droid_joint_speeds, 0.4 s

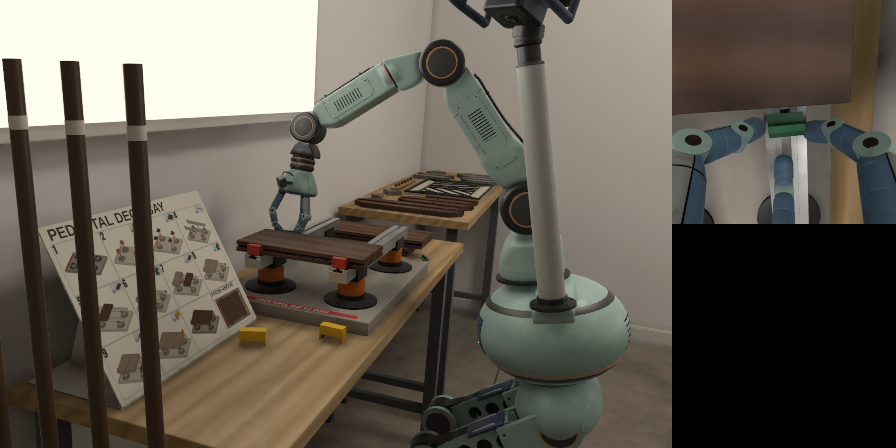R joints -9 18 95 11 51 37, 496 119 145, 6 18 -98, 82 -56 -5, 35, tips 0 -27 147, 21 15 146, -21 12 146. Torso joints 140. Base. Camera -104 1478 499, 33 -92 -22, -94 -35 5

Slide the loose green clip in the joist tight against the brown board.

[-0.04, 0.01, -0.06, -0.15, 0.08, 0.09, 0.73, 0.000, 0.000, 0.000, -0.002, -0.004, 0.000, 0.000, 0.000, 0.000, 0.000, 0.000, 0.000, 0.000]
